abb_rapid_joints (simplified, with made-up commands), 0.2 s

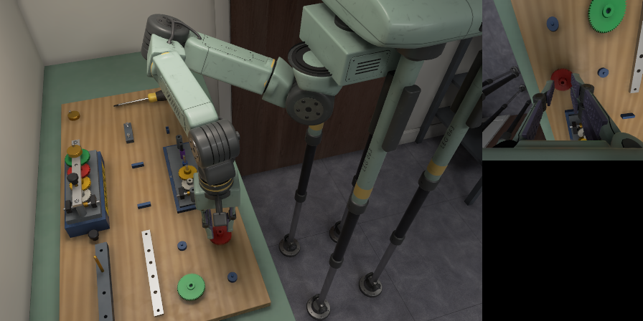R joints 33 107 -76 128 -68 90 19, 521 204 69, 0 0 -100, 98 -22 0, 29. Torso joints 618. Base. Camera 634 658 791, -22 -63 -74, -95 33 1
MoveAbsJ [33.1,106.7,-76.0,127.6,-68.1,90.2,19.2], v10, fine, tool0;
g_MoveTo 29.4;
Set_torso [618.3];
Set_base [0.0,0.0,0.0];

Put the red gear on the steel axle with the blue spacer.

MoveAbsJ [33.1,106.7,-76.2,127.7,-68.3,90.1,19.2], v10, fine, tool0;
Set_base [-0.1,0.0,0.0];
